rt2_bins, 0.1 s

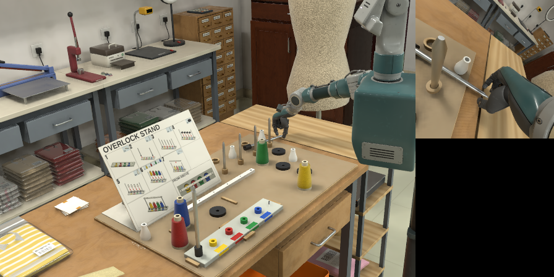R 575 -619 29, 0 0 -100, 89 -45 0, 15, tips 15 26 124, 15 69 126, 6 43 74, -10 40 66, -21 39 60. Base. Camera -146 1358 941, 44 -80 -40, -89 -46 -6

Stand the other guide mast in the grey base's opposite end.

0 128 128 127 128 128 128 215 128 128 128 128 128 128 128 128 128 128 128 128 128 128 128 128 128 128
